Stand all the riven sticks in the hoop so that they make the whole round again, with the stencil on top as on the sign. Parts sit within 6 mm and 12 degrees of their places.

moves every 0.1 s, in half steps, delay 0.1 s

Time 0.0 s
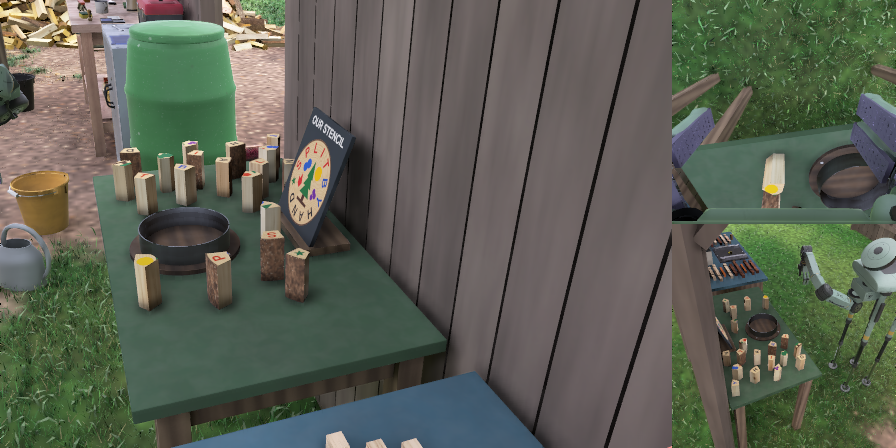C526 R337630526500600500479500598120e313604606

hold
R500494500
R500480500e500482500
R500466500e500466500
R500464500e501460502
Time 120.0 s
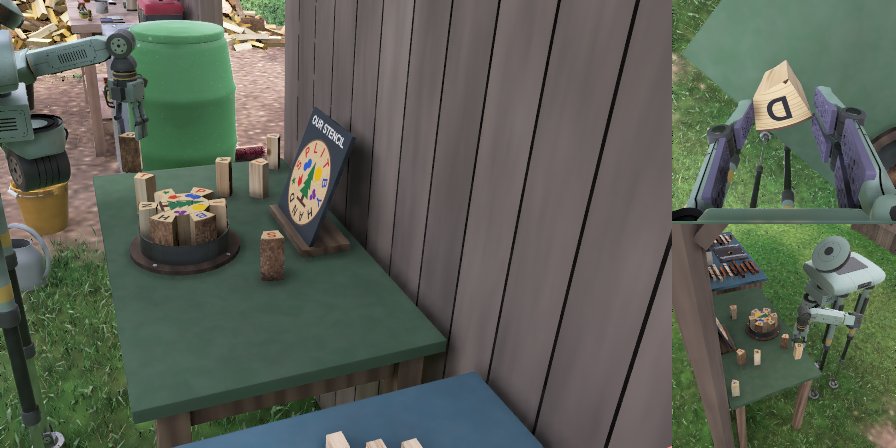C526 R362646683501600500592500460054e276612668

R534440418500562500500
R536446415500562500500
R536456411498562501500
R537466408498562501500
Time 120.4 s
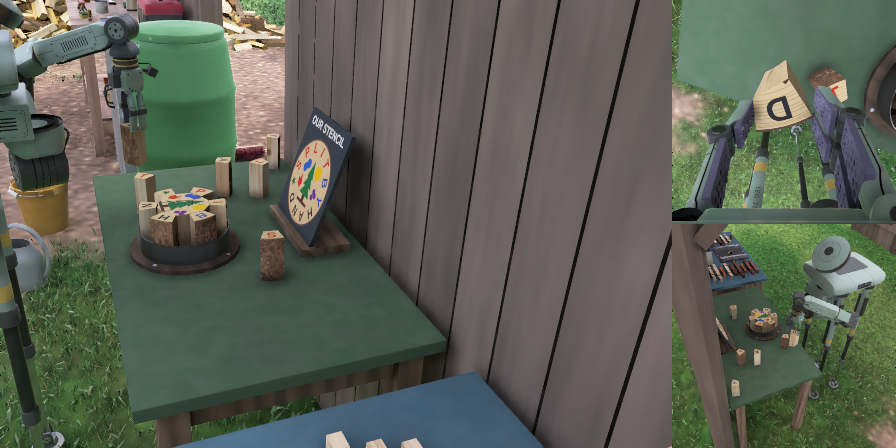C526 R369633666501600501564500423054e284608672

R539476406498562501500
R540482403498562501500e587492537
R542490402498562501500e600494537
R542496402498562501500
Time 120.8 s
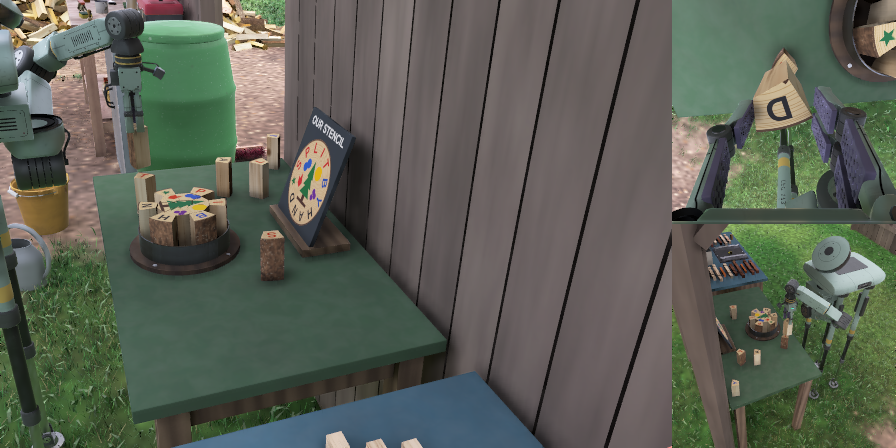C526 R377628645500600500523500403054e300604679

R543498400497562499500
R541498400499562498500
R540502403500560500500e620486504
R540504405498560501500e626490496
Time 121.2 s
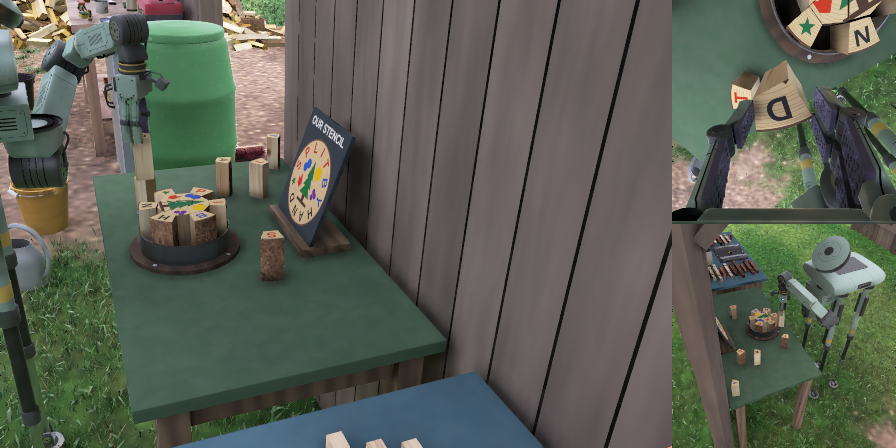C526 R386628624500600501477501403054e322600682

R537508414498552501500e610488486
R530508430497540499500
R518506455499524498500
R511506477
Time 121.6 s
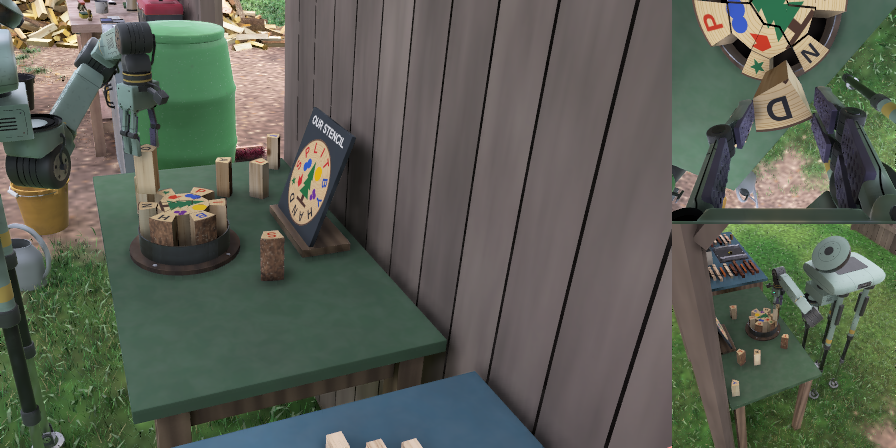C526 R393629607500600500445500417054e345597680

hold
hold
hold
hold
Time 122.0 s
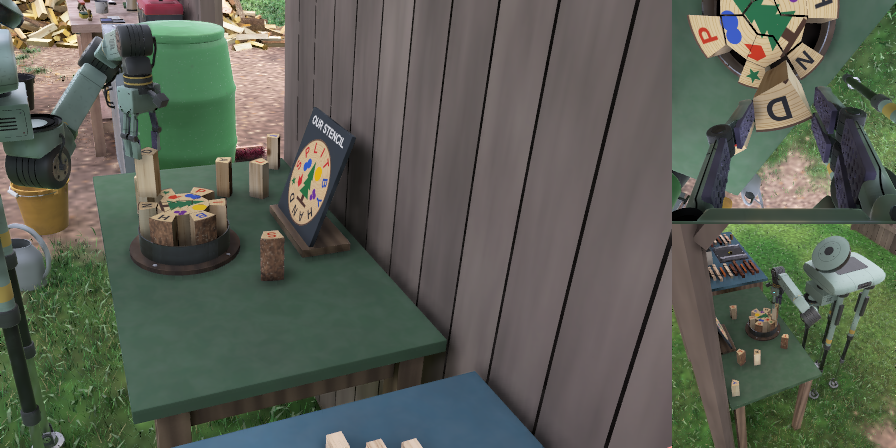C526 R394630605500600500443500418054e348596679

R500508500498502501500
R499520498
R500532500
R502544499
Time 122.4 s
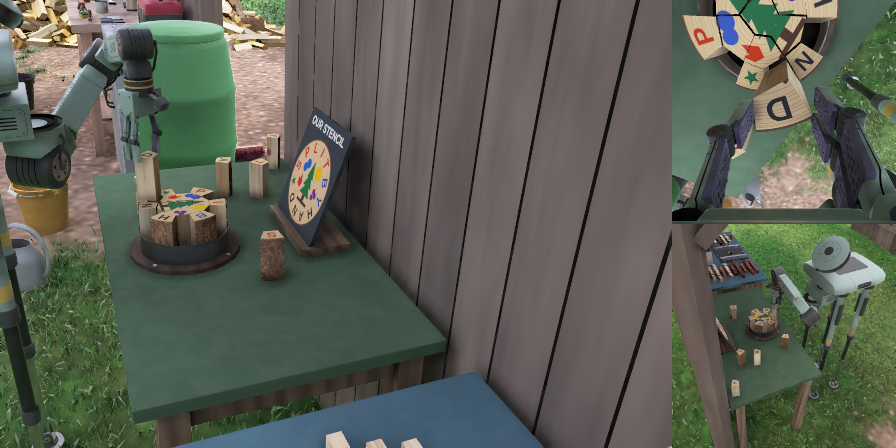C526 R394633605500600499442499418054e348598679

R504558499
R506570500
R504576501
R500572500
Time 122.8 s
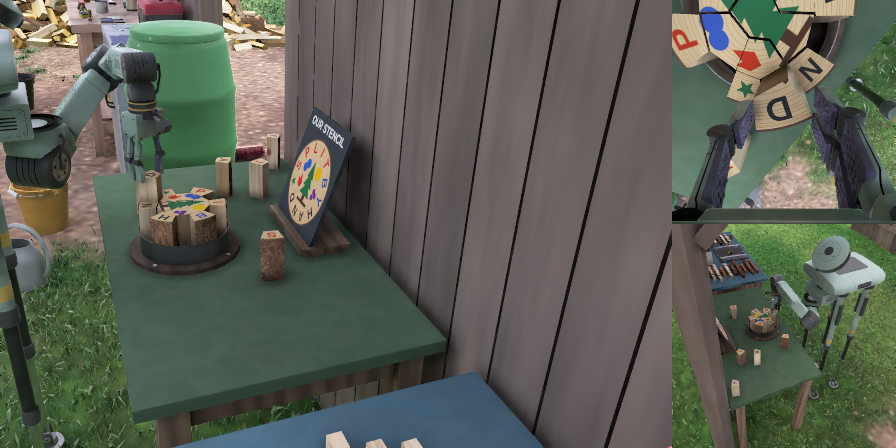C526 R395647605500600499443499418054e349602681

R498556501
R500538500
R500522500
R500510500500500500510
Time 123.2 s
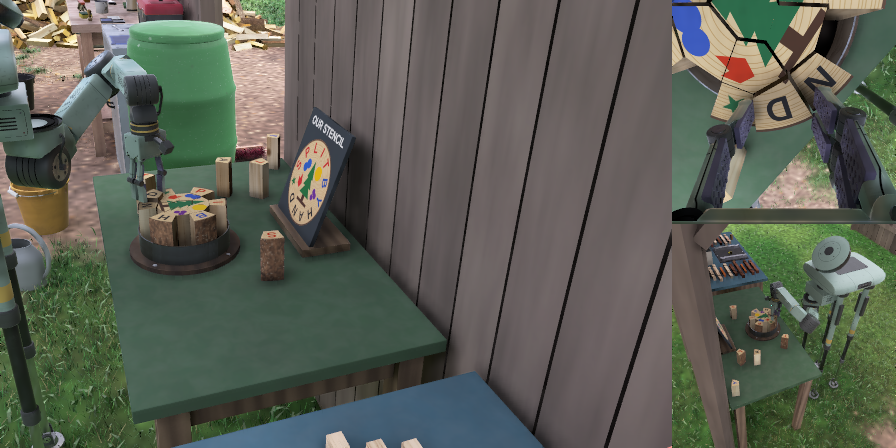C526 R395658605500600499443499418054e350606684

R500502500500500500509
R500500500
hold
hold
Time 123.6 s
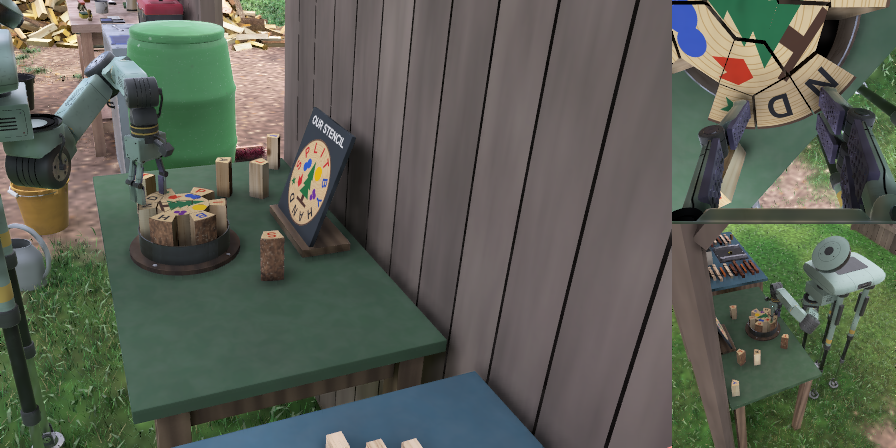C526 R395659605500600499443499418063e350607684

hold
R501488502
R502478506
R511472526502492499500
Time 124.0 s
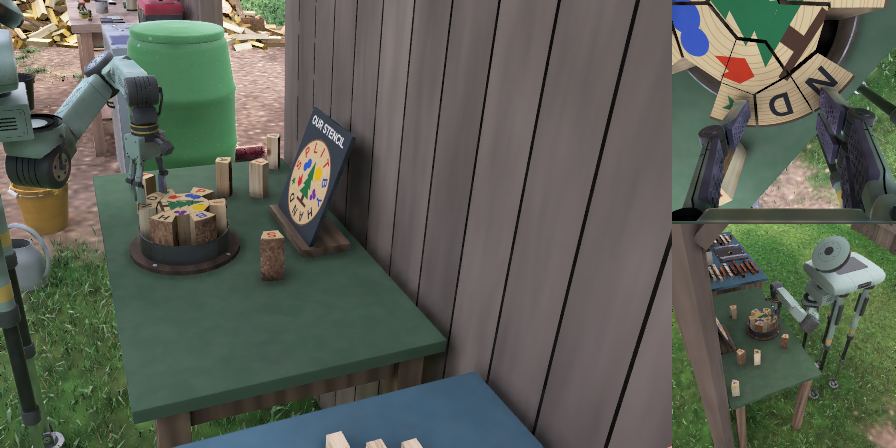C526 R395657606500600499443499418063e350607684

R522474550502484499500
R531482576500476500500
R539494592500472500500
R541500598500470500500
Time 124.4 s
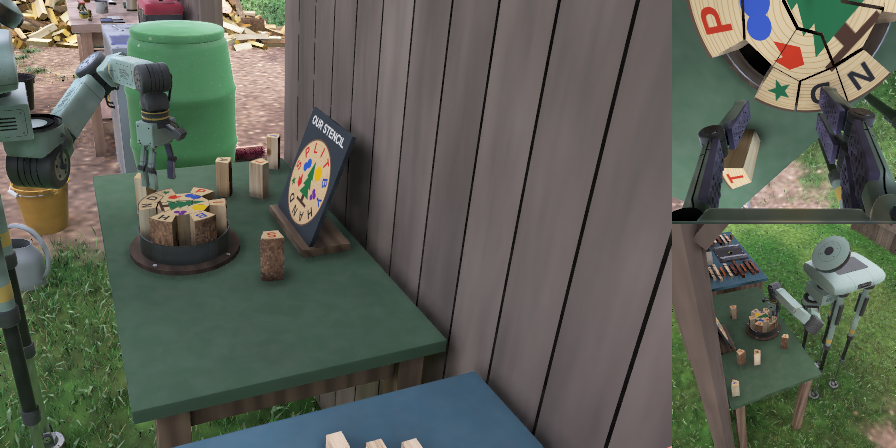C526 R400653618500600499454499411063e343608685

R542500600502468499500
R541500598502468499500
R541500598502468499500
R541500598502468499500
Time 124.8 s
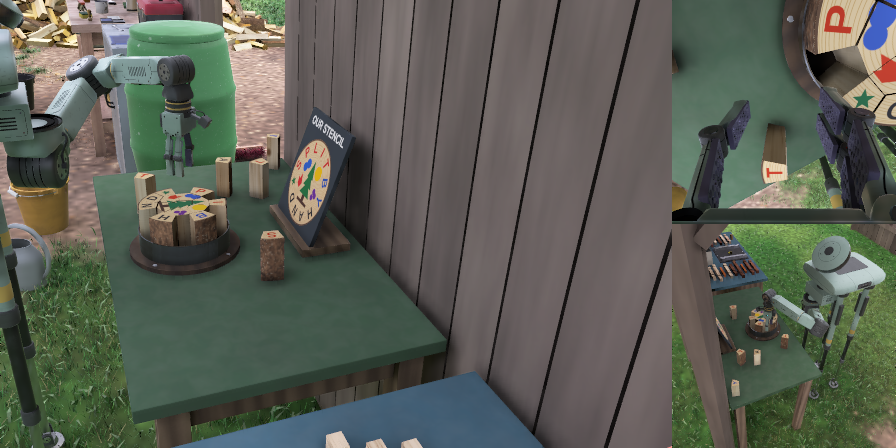C526 R409653639500600499476499403063e335611687

R543500597502470499500
R543502597502470499500
R542504600502468499500
R542508600502468499500
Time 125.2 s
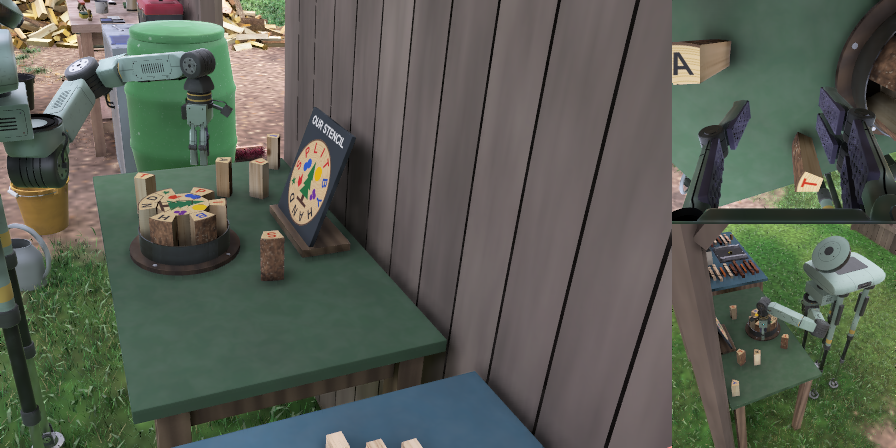C526 R418653660500600499499499400063e334612688

R542512595502470499500
R537518580502474499500
R530520566502478499500
R519516540
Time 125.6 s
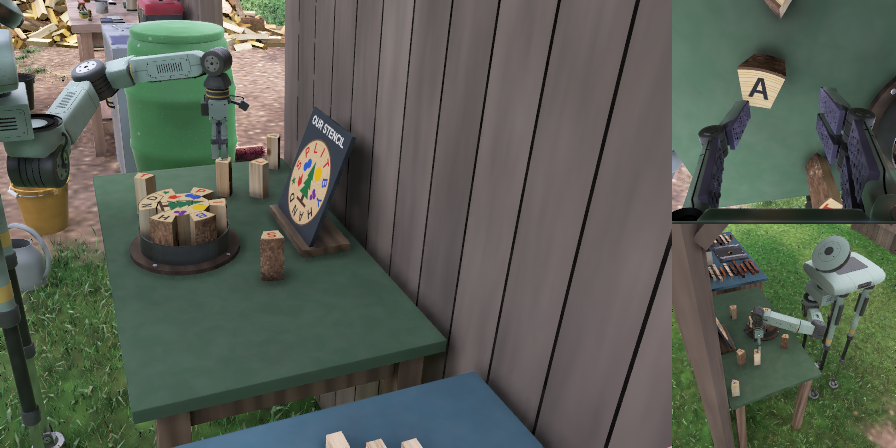C526 R426656679499600499520499402063e338613688

R511512519502496499500
R505506507
hold
hold
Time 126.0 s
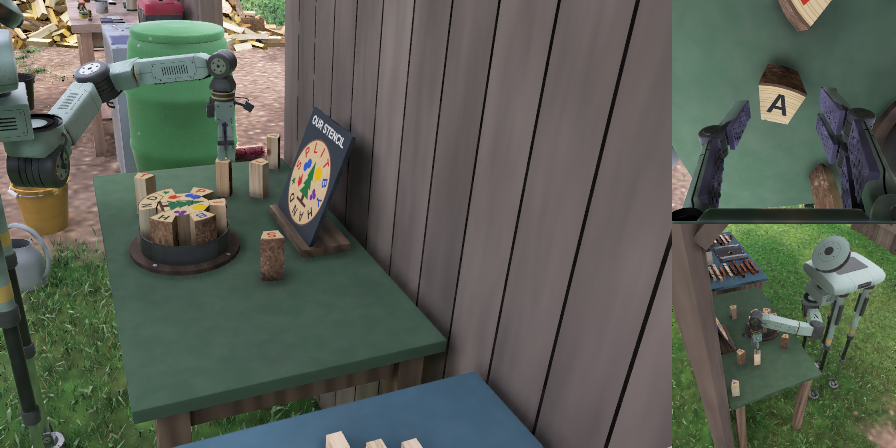C526 R428658683499600499523500403063e340614688

hold
R502514499
R502528499501500497500
R500526500
R500514500500500500478
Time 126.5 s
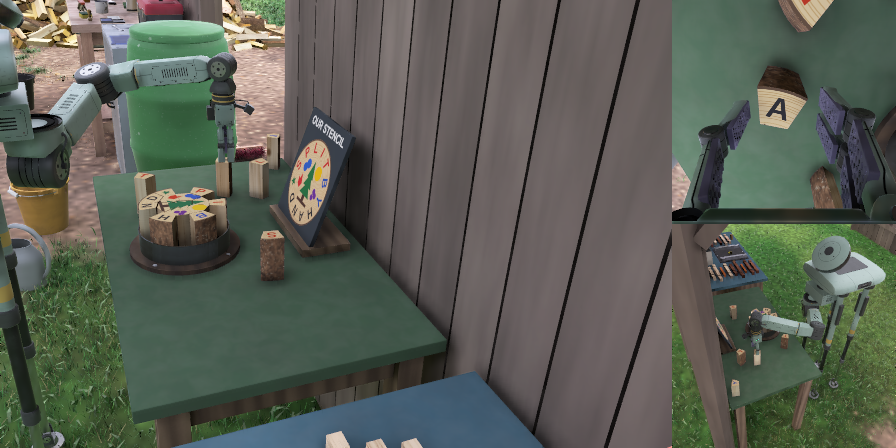C526 R428661683500600500523500403063e339616689

R500506500
hold
R500502500
hold
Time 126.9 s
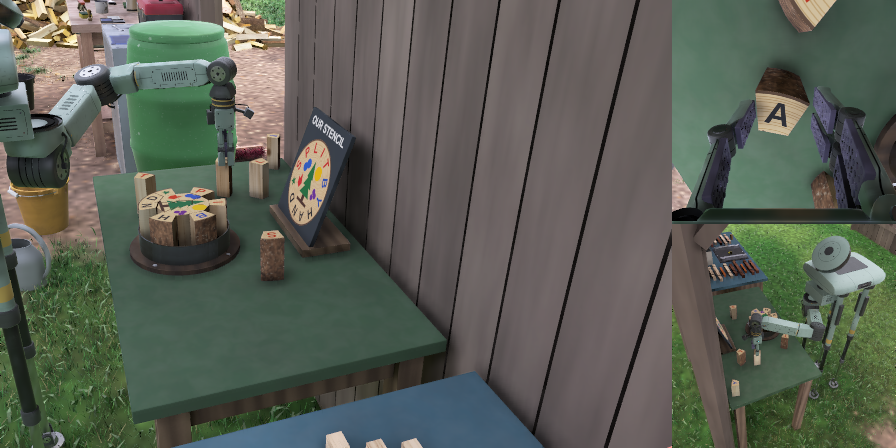C526 R428663683500600500523500403049e339617689

hold
R499490498
R498476494500502500500
R493460479500516500500
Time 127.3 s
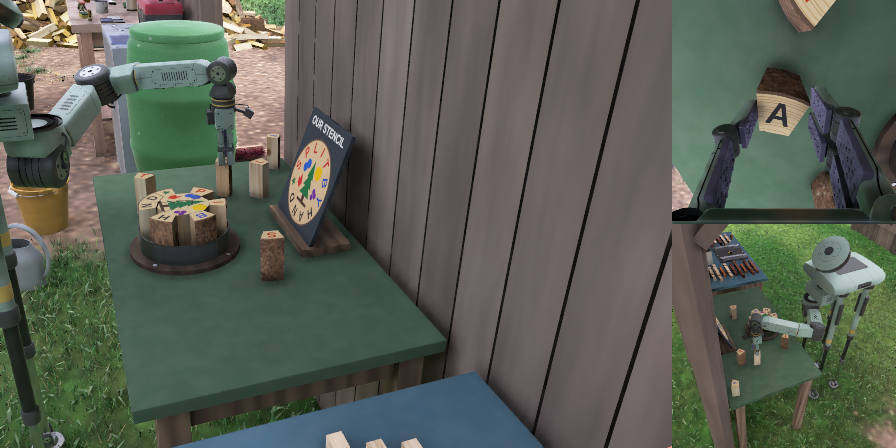C526 R428662683500600500523500403048e339616689

R487448458500534500500
R481444435500550500500
R475446418500562500500
R472446410500570500500
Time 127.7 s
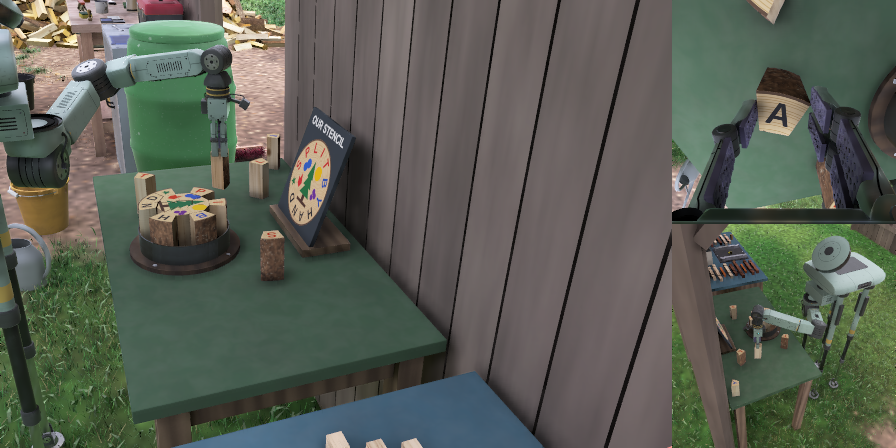C526 R425652675501600500501500400048e338612688

R471446413501568502500
R472446410499568503500
R473446408498570501500
R472450410498570501500e521480488
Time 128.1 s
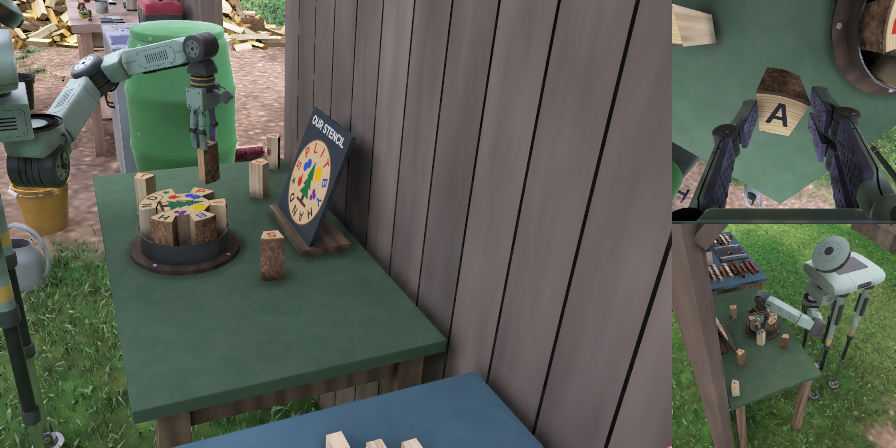C526 R419640655501600500451501413048e339609686

R471452406499570503500e519466483
R472458404501570502500e530472483
R471466400500570500500
R468482399498568501500
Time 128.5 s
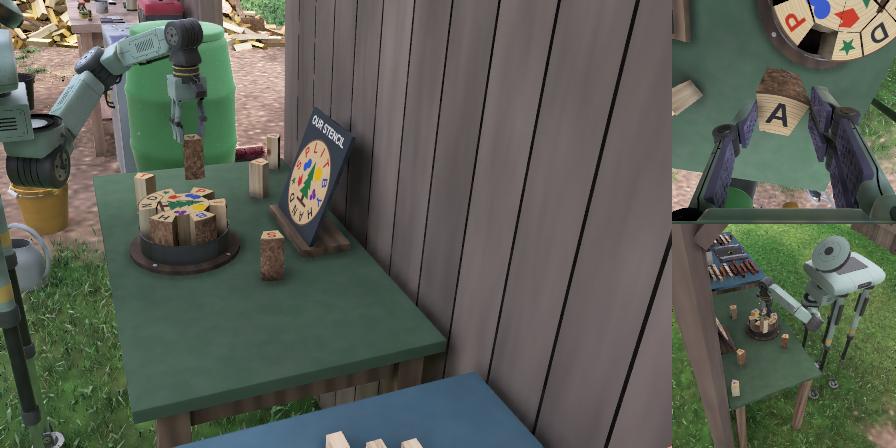C526 R413630635501600501414501449048e345604683

R468492397498570501500
R469498396498570501500
R469500396499568503500
R469502394499570503500
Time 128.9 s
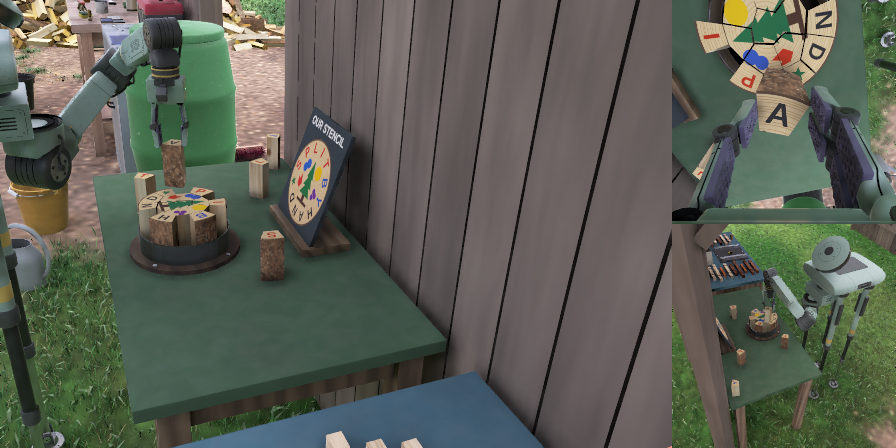C526 R406628614501600500400501498048e357603680

R470504398498568501500
R473506408498560501500
R477508423498548501500
R484508450498528501500
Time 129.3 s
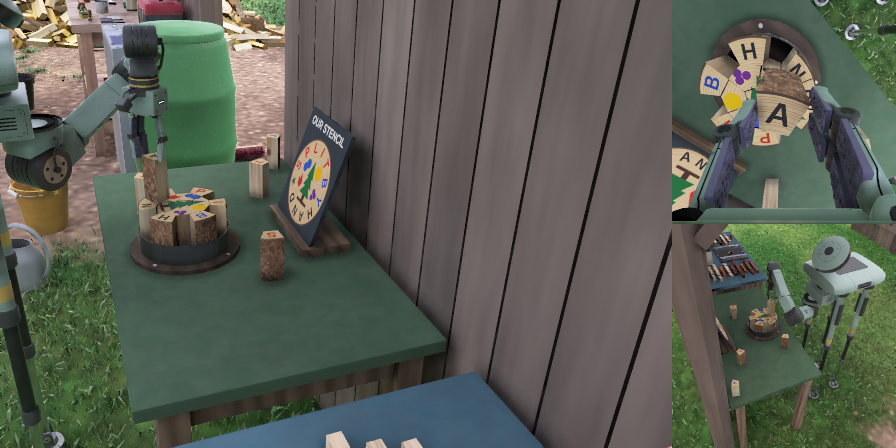C526 R400628592500600500411500546048e374602671

R493506475498510501500
hold
R499502498500500500500
hold
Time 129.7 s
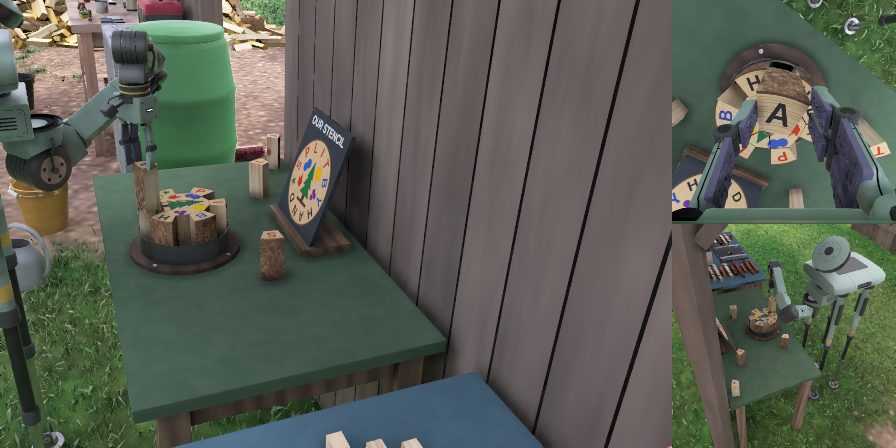C526 R397630585500600500418500557048e379602667

hold
R500508500
R500516500
R500522500
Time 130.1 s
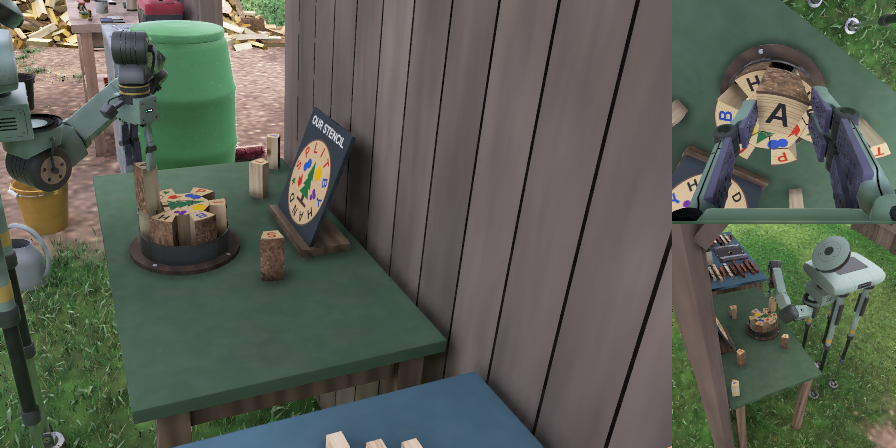C526 R397630585500600500418500557048e379602667

R500528500
R503544501e497514510
R504562505
R503576503
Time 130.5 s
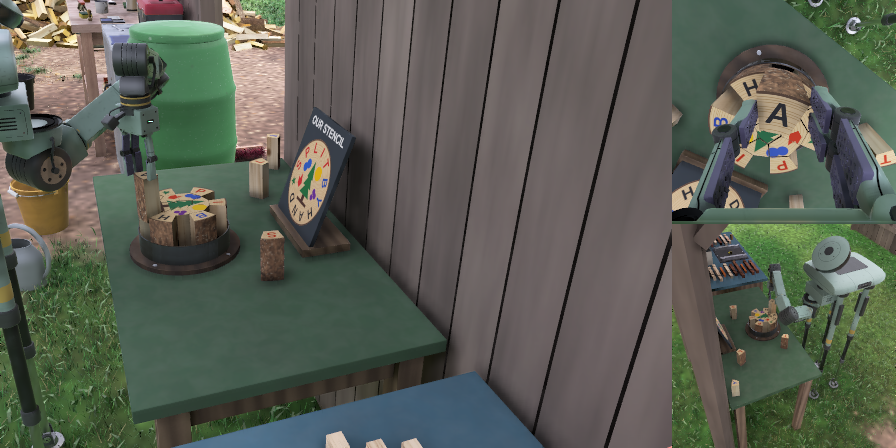C526 R398638585500600500418500557048e379605669

R503584501
R501572502
R498552501
R500532500
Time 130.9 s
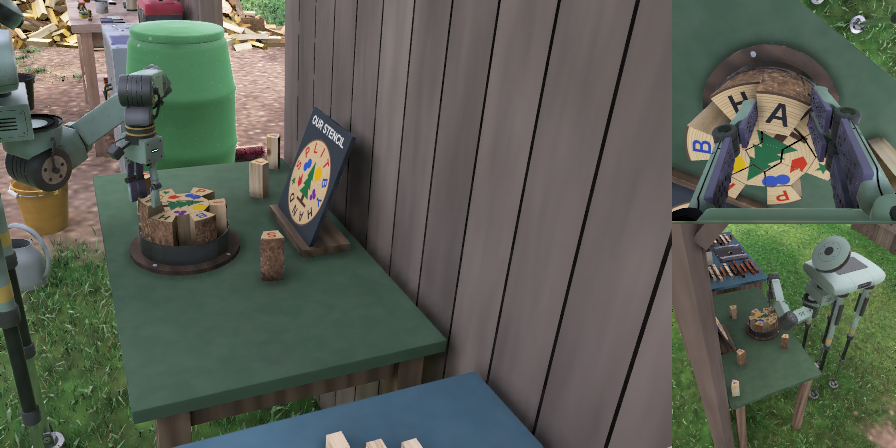C526 R398654586500600500418500557048e380613672

R500516500502500499510
R500504500500500500509
hold
hold
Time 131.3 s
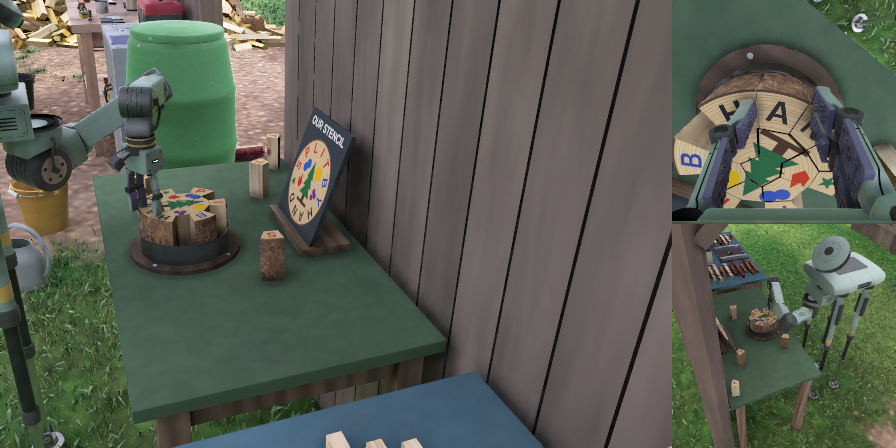C526 R398659586500600500418500557055e381614673

hold
hold
R502488499
R508476497
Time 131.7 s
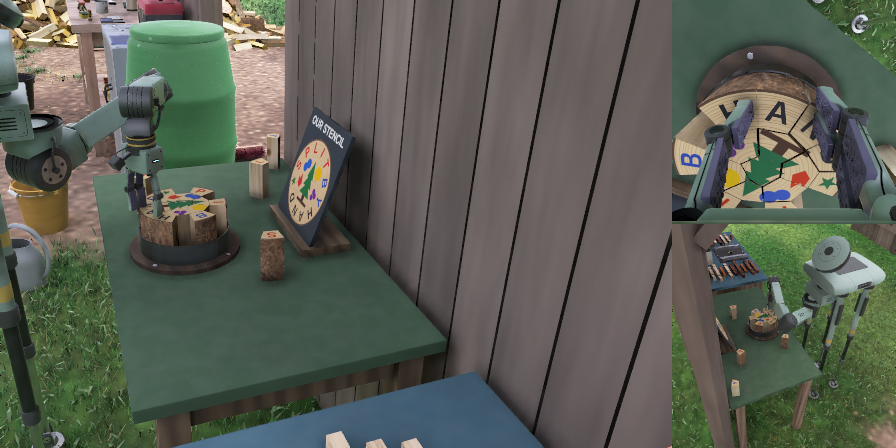C526 R398659586500600500418500557057e381615673

R531472493500494500500
R559476487500488500509
R582484481500484500500
R598494476500480500500
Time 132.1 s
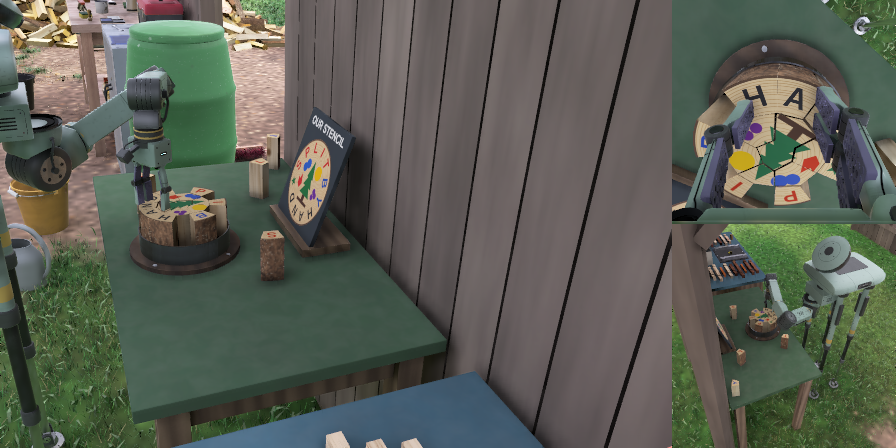C526 R405653584500600500415500553058e383612670

R610500474501478497500
R610502474501478497500
R608500474499478498500
R608500474499478498500
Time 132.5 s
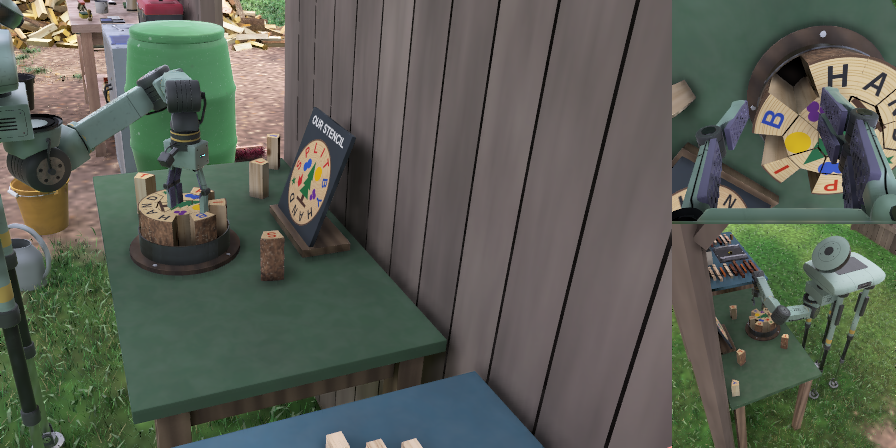C526 R427653579499600500408499540066e392609660

R608500474499478498500
R610502474501478497500
R608506474501480497500
R606512475499480496500
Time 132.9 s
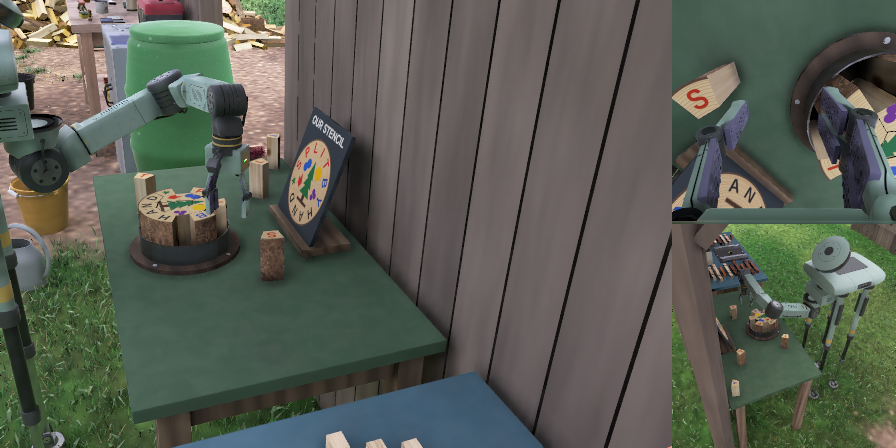C526 R450653573498600500403498524066e402609647

R596518477499482496500
R576522481501484497500
R547518488
R523514494
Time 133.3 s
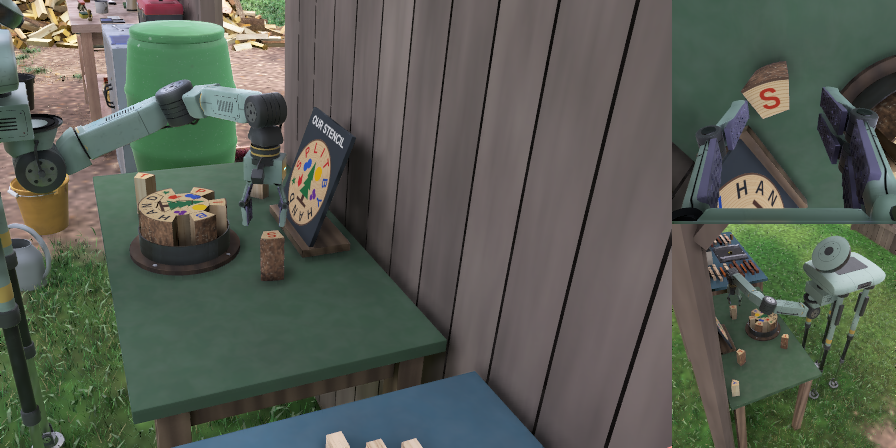C526 R470656569499600500401499511066e410612633

R508506499499500496500
hold
R500500500
hold
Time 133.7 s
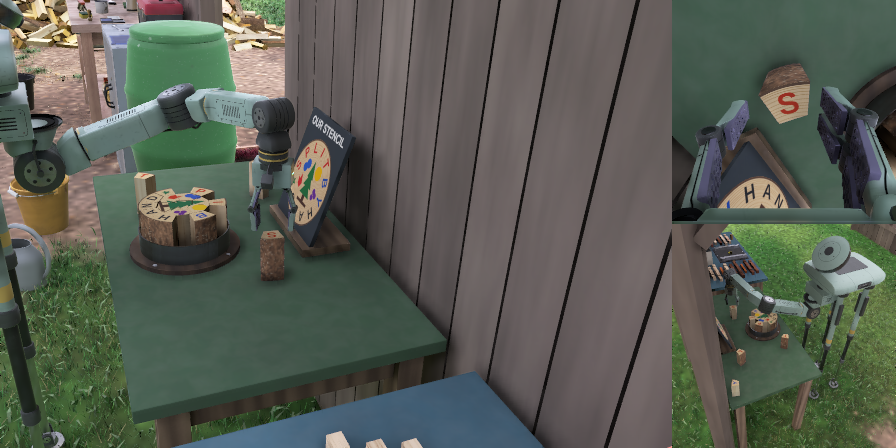C526 R473658568500600500400500510066e411613632

R500502500
R500508500
R501518497
R501524497
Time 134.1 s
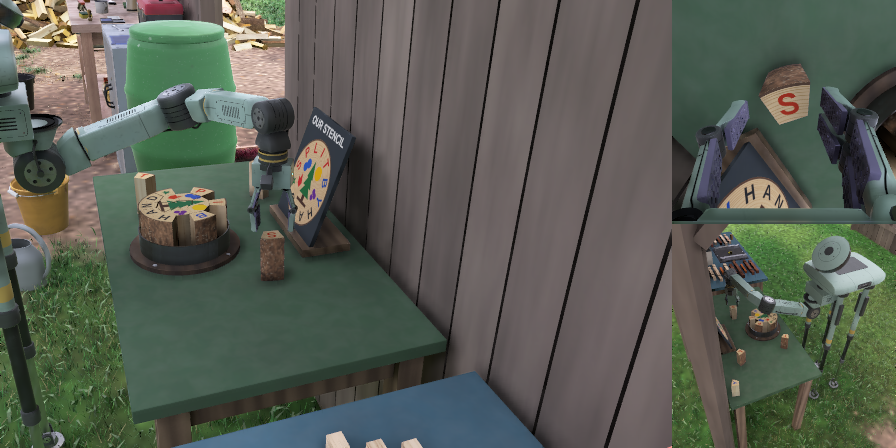C526 R473658568500600500400500510066e411613632

R500524500
R498514501500498500500
R500506500500498500479
R500502500
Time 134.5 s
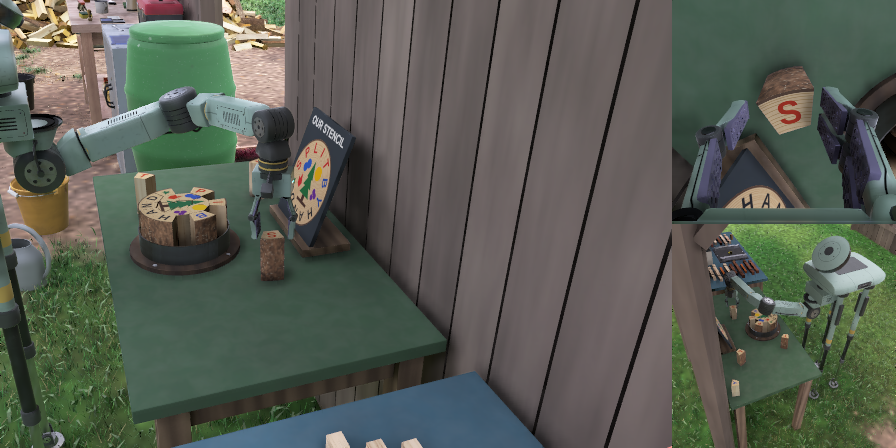C526 R473663568500600500400500509066e411615633

R500502500
R500502500
hold
hold
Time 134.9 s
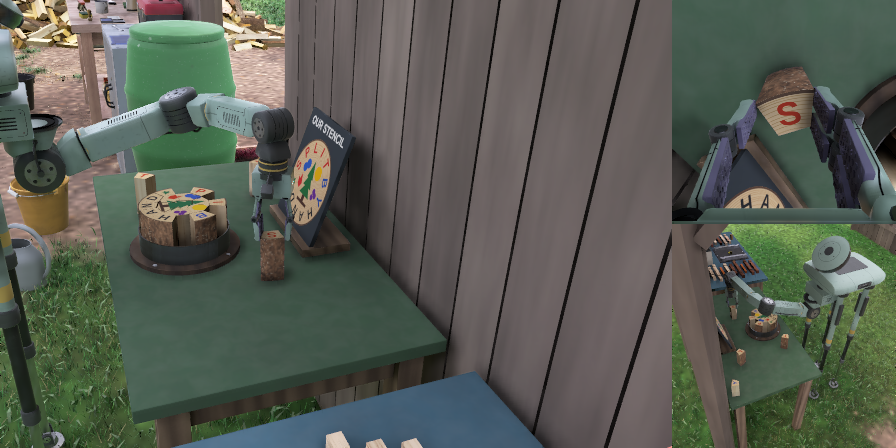C526 R473663568500600500400500509052e411615633

hold
hold
R500490500
R498476501500498500500
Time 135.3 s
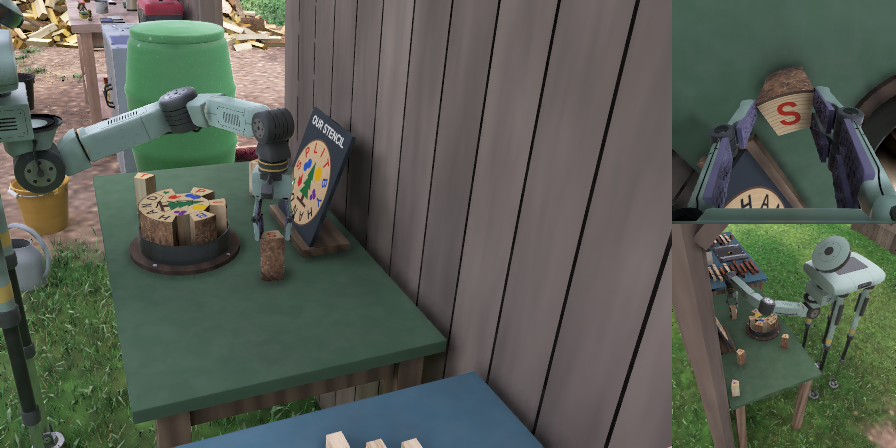C526 R473663568500600500400500509051e411615633

R488460508500482500500
R479450518500462500500
R471444525500444500500
R465444532499432503500
